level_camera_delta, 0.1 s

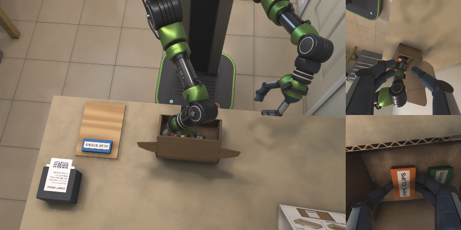R 4 1172 367, -1 99 -14, 99 -1 -10, 40, tips 0 -27 145, 12 31 146, -12 29 147. L 278 989 431, -60 79 -14, 22 0 -98, 32, tips 0 25 145, 12 -24 147, -12 -23 146. Base. Camera 1193, -2 93 37, 100 2 0

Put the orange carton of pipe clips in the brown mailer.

R500502500500500501485t500502499i500498500m500495499 L500500499500500500500t500501500i500500500m500500500 B500500500
